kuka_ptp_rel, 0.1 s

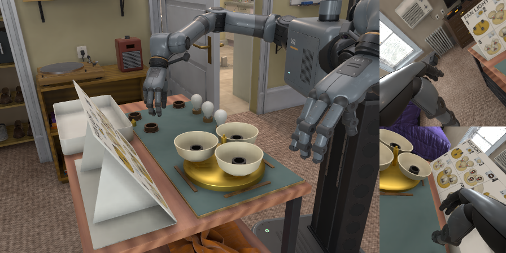R joints 88 55 -81 99 102 -47 -6, 606 -15 128, -2 -2 -100, 42 91 -2, 50, tips 16 14 124, 27 80 125, 6 80 125, -13 40 67. L joints -23 65 63 122 73 -101 20, 351 571 277, 0 0 -100, -94 -35 0, 96, tips 17 13 122, 29 -106 123, 6 -107 125, -18 -107 121. Torso joints 586. Camera 630 1012 518, -11 -90 -41, -99 13 -3

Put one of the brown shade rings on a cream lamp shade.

R: PTP_REL {A1 -2.58, A2 0.62, A3 2.10, A4 -3.21, A5 3.92, A6 -1.53, A7 -8.69}
R: GRIP(50.7)
L: PTP_REL {A1 0.02, A2 0.06, A3 -0.01, A4 -0.03, A5 0.02, A6 -0.01, A7 0.03}
